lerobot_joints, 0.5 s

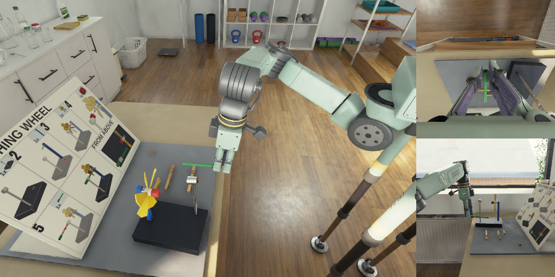R joints 16 106 -70 109 -74 101 -102, 569 298 946, 10 4 -99, -34 94 0, 13. Torso joints 569. Base. Camera 402 677 1405, 36 -65 -67, -88 -47 -1
{"j1.pos": 15.8, "j2.pos": 106.1, "j3.pos": -70.1, "j4.pos": 109.2, "j5.pos": -74.0, "j6.pos": 101.1, "j7.pos": -102.2, "grip.pos": 10, "t1.pos": 569.2, "forward.pos": 0.0, "left.pos": 0.0, "turn_left.pos": 0.0}

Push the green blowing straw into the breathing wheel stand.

{"j1.pos": 2.3, "j2.pos": 115.0, "j3.pos": -66.5, "j4.pos": 99.9, "j5.pos": -59.4, "j6.pos": 106.6, "j7.pos": -89.1, "grip.pos": 0, "t1.pos": 569.1, "forward.pos": 0.2, "left.pos": 0.0, "turn_left.pos": 0.0}
